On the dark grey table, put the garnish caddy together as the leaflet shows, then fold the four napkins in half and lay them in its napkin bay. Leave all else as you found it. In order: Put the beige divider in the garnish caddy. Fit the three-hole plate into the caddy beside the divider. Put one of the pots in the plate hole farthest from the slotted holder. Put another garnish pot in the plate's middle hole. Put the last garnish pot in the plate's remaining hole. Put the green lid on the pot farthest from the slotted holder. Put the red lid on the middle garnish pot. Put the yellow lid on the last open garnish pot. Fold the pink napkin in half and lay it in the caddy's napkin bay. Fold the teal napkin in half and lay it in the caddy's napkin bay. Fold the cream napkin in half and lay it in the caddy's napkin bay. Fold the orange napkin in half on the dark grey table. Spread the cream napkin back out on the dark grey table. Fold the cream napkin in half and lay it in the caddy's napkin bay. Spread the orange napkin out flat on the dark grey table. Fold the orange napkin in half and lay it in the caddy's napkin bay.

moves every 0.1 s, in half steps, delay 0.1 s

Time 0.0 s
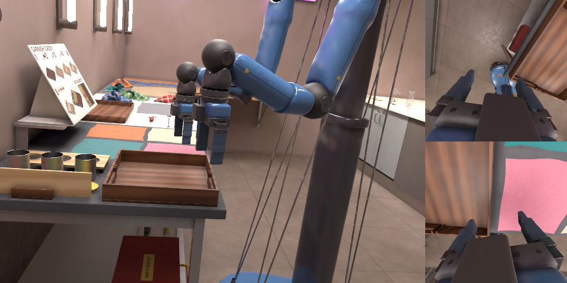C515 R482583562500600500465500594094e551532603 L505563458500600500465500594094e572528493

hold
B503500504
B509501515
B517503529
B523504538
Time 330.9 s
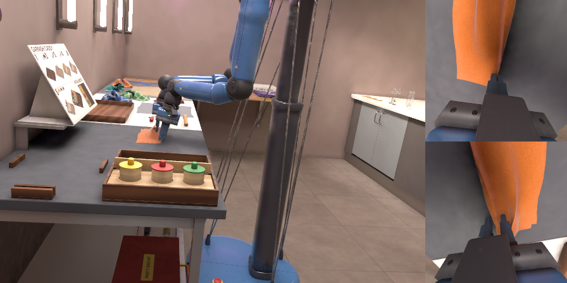C515 R449606673495600500401495489020e530533687 L456604631480598498597520511002e529534583

R498502501498500501493
R496502500
R495504499500500500497
hold
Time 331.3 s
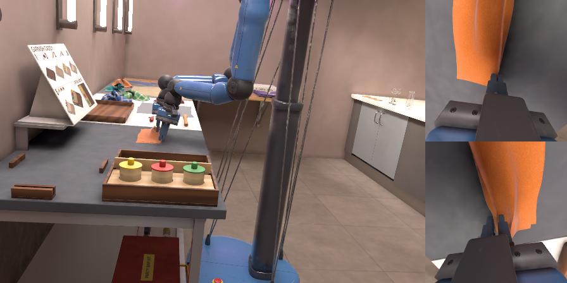C515 R448606673494600499401494489011e529533687 L456604631480598498597521511002e529534583

hold
hold
R496504500500500500496
R493504500
R493504500500500500497
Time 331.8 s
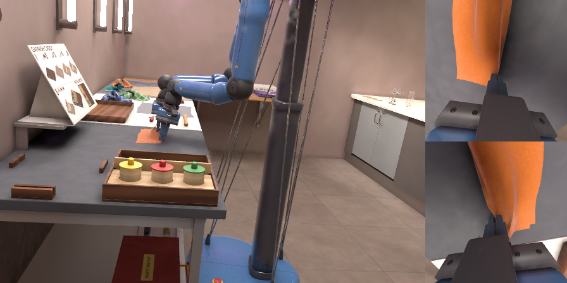C515 R448606673494600500401494489005e528533687 L456604631480598498597521511002e529534583

R493504500
R496506500
hold
hold
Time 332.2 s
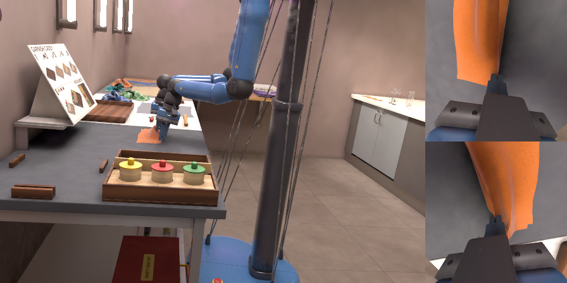C515 R447605673494600499401494489002e528533687 L456604631480598498597521511002e529534583

R500504500500500500504
hold
hold
R498504501502500499500
hold
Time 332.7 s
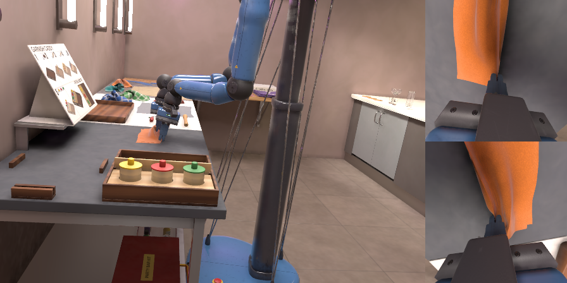C515 R447605673494600499401494489002e528533687 L456604631480598498597521511002e529534583

R501504502
hold
hold
hold
R500496500500498504500 L497496499501498497500
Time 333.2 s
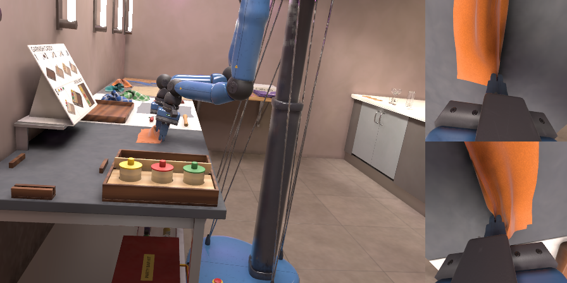C515 R447605673494600499401494488002e528533687 L456604631480598498597521511002e529534583

R500488500501494509500 L495490499500494493500
R500484500499490510500 L495488499499492491500
R500482500497490511500 L495488499500490493500
R500484500 L495488499501494495500
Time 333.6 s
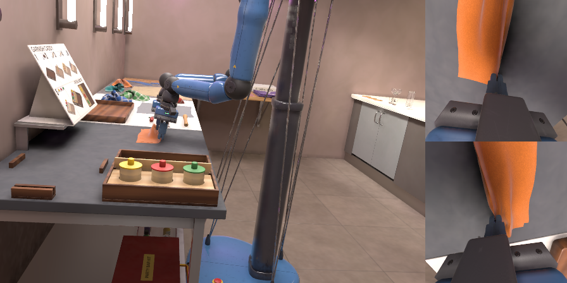C515 R447602673487599498402487482002e533533688 L455602631485599497597515517002e527533585

R499486498499500503500 L495486499
R493480497499502503500 L492480498499502503500
R490472499 L487472498
R487464498500500504500 L485464498499500503500
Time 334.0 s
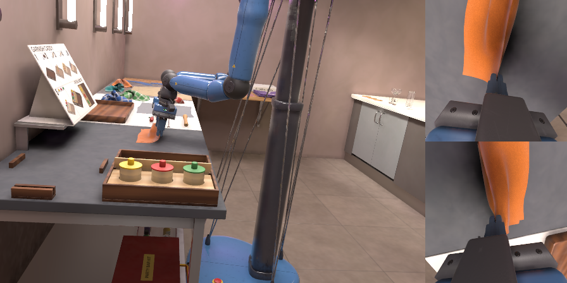C515 R446597673485599497403485483002e533533688 L453597631485599497597515517002e526533585

R482456497499500505500 L482458497499500505500
R479454496499500505500 L479454496499500505500
R474452495500500504500 L476452496499500505500
R471452494500498504500 L475450497499498505500
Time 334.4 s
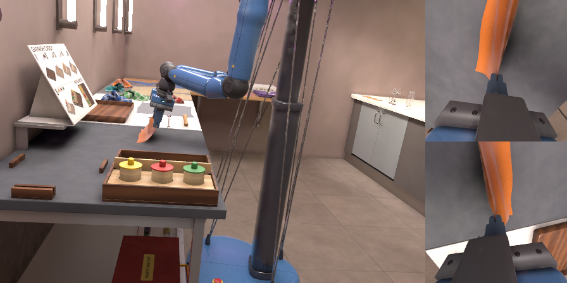C515 R441587672481598497403480483002e531533688 L448587630481598497597519517002e525533586

R471450494499496505500 L474450495499496505500
R471448494499496505500 L474450495499496505500
R470448493499494505500 L476448496497494507500
R469446491498490508500 L484446496498490508500
